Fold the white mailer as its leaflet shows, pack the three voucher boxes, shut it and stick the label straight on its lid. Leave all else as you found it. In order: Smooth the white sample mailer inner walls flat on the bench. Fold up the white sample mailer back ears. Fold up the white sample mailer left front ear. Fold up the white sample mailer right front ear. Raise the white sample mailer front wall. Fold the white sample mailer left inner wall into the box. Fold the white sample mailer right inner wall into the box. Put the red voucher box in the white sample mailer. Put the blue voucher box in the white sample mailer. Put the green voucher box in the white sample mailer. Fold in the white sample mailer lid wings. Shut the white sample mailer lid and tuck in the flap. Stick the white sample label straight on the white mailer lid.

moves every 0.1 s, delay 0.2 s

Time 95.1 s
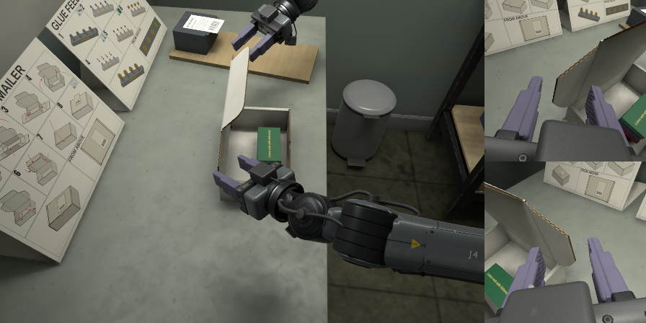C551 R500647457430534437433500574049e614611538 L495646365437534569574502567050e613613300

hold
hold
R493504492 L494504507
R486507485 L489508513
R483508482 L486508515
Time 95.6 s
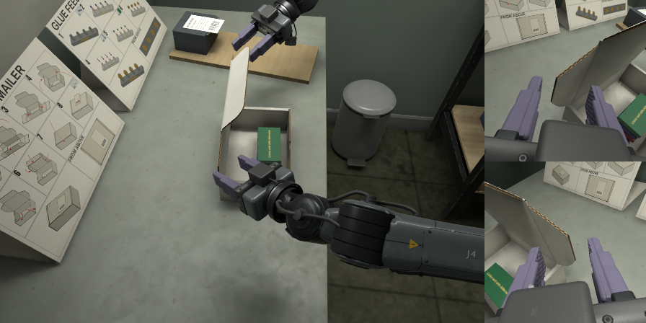C551 R500647457430534437433500574049e614611538 L495646365437535570575501567050e612613300

R485507484500501500485 L488508513500499500484
R494505489500502500500 L496505509500498500500
R503502496500503500472 L503502504500497500471
R509501498500505500500 L509502501500494500500
R512501497500508500467e510504505 L512502501500491500463
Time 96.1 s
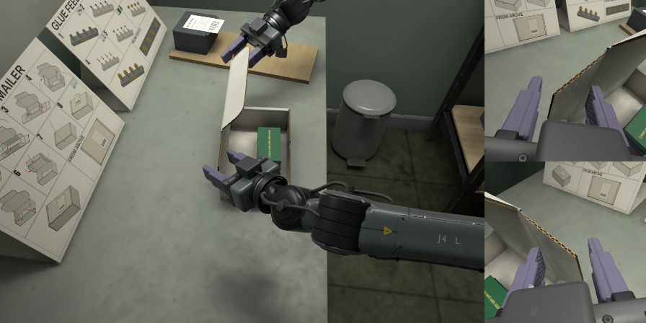C551 R493651449429534438434500575049e608615529 L490650372436535569574501567050e607615307

R514501495500512500500e511507503 L514501502500489500500
R515502492500515500491 L516501506500486500469
R514502489499517500500 L516501510501483500500
R512501488499519500497 L513501510501481501494
R509501487500521500500 L510501512500480501500
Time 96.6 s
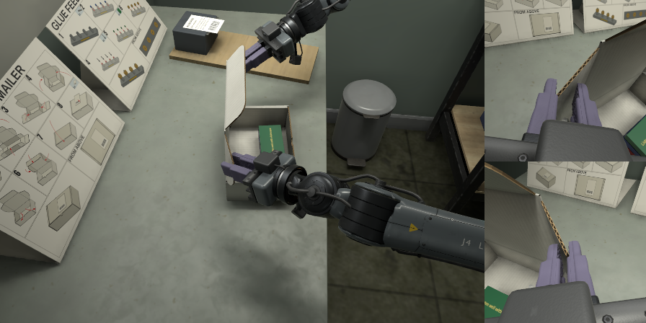C551 R500651447419534452449499586009e613619531 L496651372425535556560502580014e618621303

R505500490500522500500 L507501510500478500500e508519518
R503500489499521500500 L505501511501478500500
R502501489500522500500e482515457 L504500512500479500495
R502501488500522500500 L504500512500479500500
R502501489500520500500 L503501510500480500500
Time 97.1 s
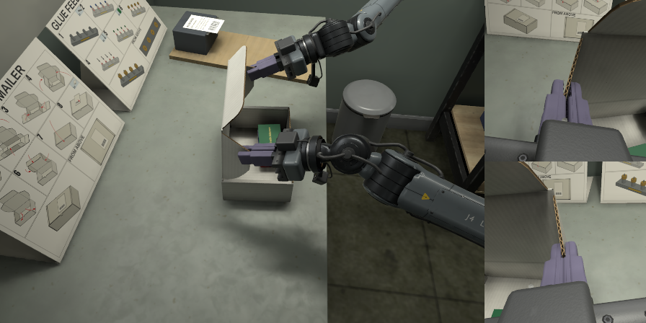C551 R505652441407534486485500599003e613630517 L501651378409534523525501597006e624632311

R502501492500512500500 L503502507500488500500
R502501497 L503502504
R509505499501501504500 L509506501499500504500
R517510498502500508500 L517510500499501508500
R522514498502500508500 L522515499499501507500
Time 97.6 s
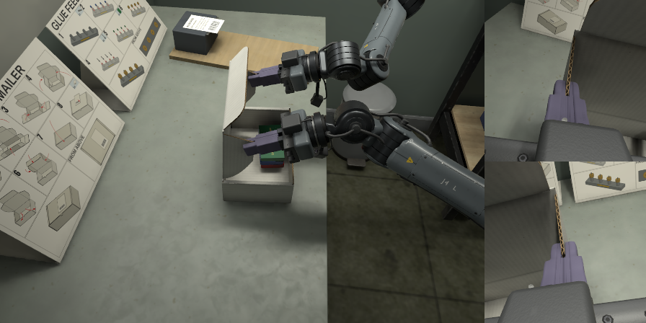C551 R506652436407534511512500599003e605633498 L503651382406533498497500600002e620637325

R523516498501500506500 L523517499498501504500
R522518498501499506500 L522519499498501503500
R522519498502499506500e519514497 L521522499498501502500e512503494
R522520499502498505500e525516497 L521523498498502502500
R521519499502497505500e526514499 L521524498498503501500
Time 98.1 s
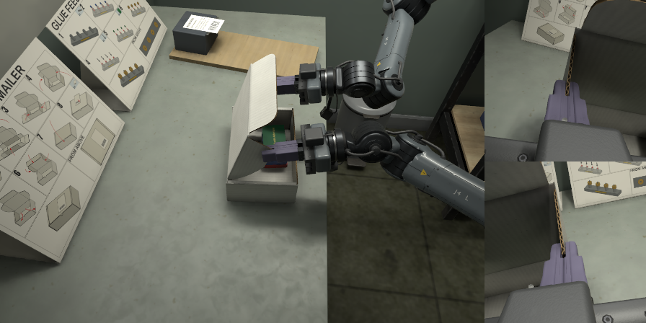C551 R516658436403519511512501599003e610638497 L513656382401516499498499600002e628641323

R519520500502496505500e524512501 L520525498498504502500
R516520500501496505500e522510501 L517526498499504502500
R514521500501496505500 L515527498499504501500
R511521500501496504500 L513527499499504499500
R507514500 L509520500
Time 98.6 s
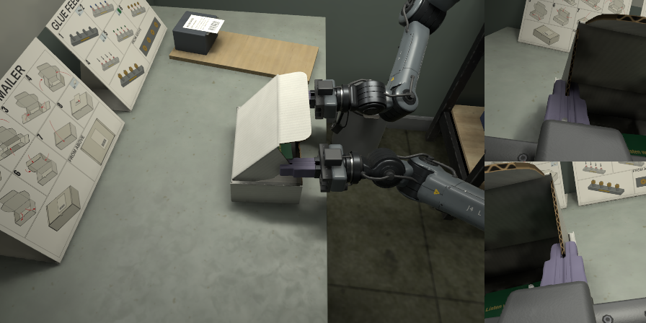C551 R526668436401509506506501600003e624645497 L522666380400505504504501600003e634642320

L505511501500502497500
L503507501
hold
hold
hold
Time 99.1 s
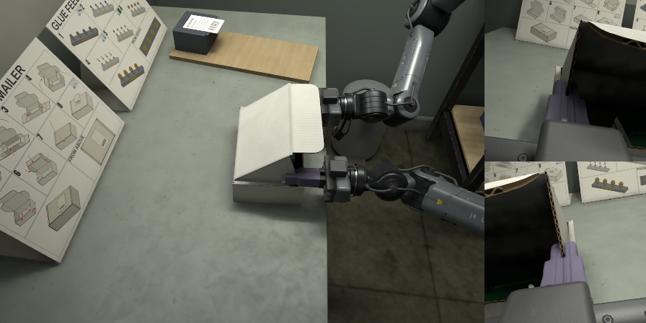C551 R529674436400505503503500600003e626646497 L525672380400502507507502600002e636643321

hold
hold
R500500500500500500509
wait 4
R501501500 L502506501500501496500
R501499500
R500497500 L502505501
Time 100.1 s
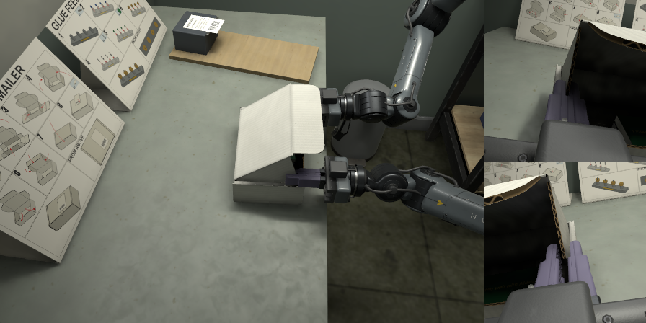C551 R528674436400505503503500600012e626646497 L525672380400502507507502600002e636643321

R499497501
hold
hold
R501500500500500500488
hold
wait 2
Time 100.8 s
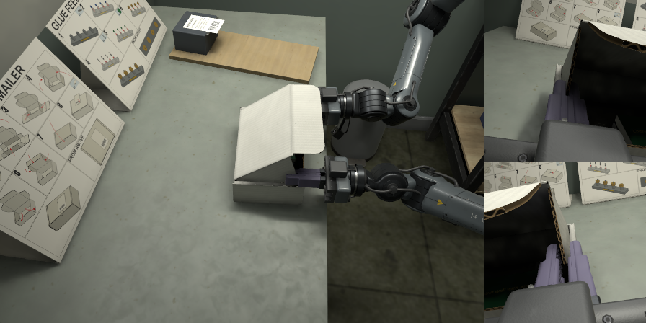C551 R528673436400505503503500600012e626646497 L525672380400502507507502600002e636643320

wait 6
R502501500
hold
hold
L501500500500500500500
hold
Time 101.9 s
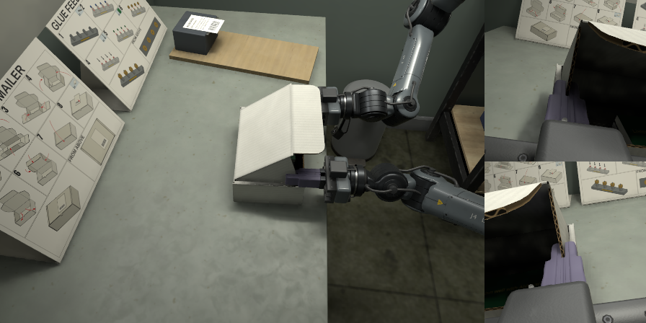C551 R528673436400505503503499600002e626646497 L525672380400502507507502600002e636643320

hold
hold
L499500500500500500518
hold
L500500500
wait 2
